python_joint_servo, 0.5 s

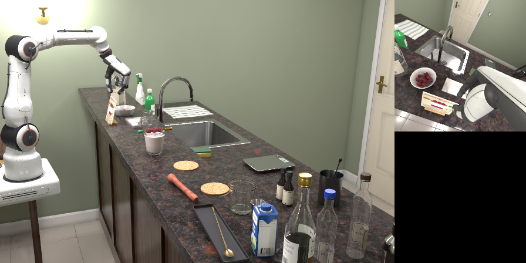R joints -29 2 91 -34 75 28, 559 259 181, -16 19 -97, 95 -24 -20, 10, tips 22 44 176, 23 88 178, 8 62 106, -14 57 94, -31 56 84. Torso joints 569. Base. Camera -122 -1878 647, 45 84 -29, 88 -47 1
arm.servo_j([-0.498, 0.032, 1.592, -0.599, 1.312, 0.494])
arm.gripper.move(0.010)
arm.move_thumb(0.022, 0.044, 0.176)
arm.move_index(0.023, 0.088, 0.178)
arm.move_middle(0.008, 0.062, 0.106)
arm.move_ring(-0.014, 0.057, 0.094)
arm.move_little(-0.031, 0.056, 0.084)
torso.move(0.569)
base.move(0.000, 0.000, 0.000)

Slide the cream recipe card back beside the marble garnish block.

arm.servo_j([-0.519, 0.140, 1.513, -0.490, 1.255, 0.376])
arm.move_thumb(0.022, 0.044, 0.177)
arm.move_index(0.023, 0.089, 0.178)
arm.move_ring(-0.014, 0.058, 0.094)
arm.move_little(-0.030, 0.056, 0.085)
